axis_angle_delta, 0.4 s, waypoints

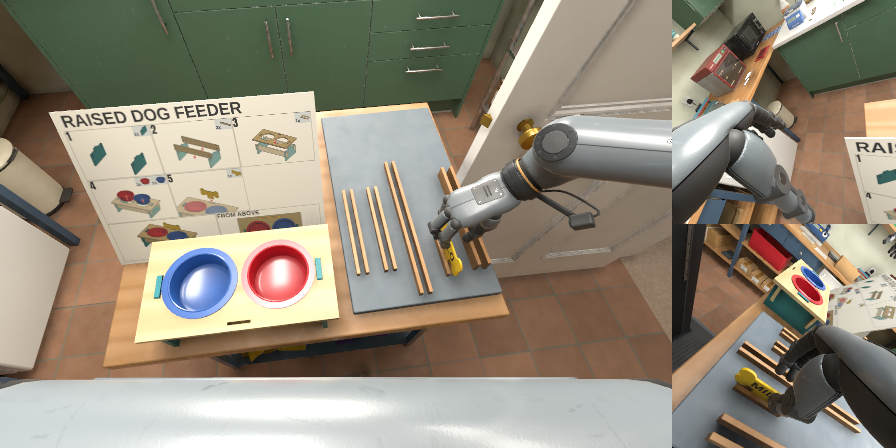R 395 -219 99, -1 0 -100, -13 99 0, 26, tips 17 25 123, 25 67 125, 6 67 124, -13 40 66. L 468 501 333, 0 0 -100, -71 -70 0, 96, tips 17 13 122, 29 -106 123, 6 -107 125, -18 -107 121. Base. Head 0 60. Camera 117 0 627, 50 0 -86, 0 -100 0

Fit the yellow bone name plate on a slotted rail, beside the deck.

right position: 0.1 0.0 -3.5; rotation: 0.00 -0.19 0.98 0.4; gripper: 1.3; thumb: 0.0 0.4 0.0; index: -0.1 -0.9 0.0; middle: 0.0 -0.8 0.0; ring: 0.0 0.0 0.0
left position: 0.0 0.0 0.0
base: 0.0 0.0 0.0
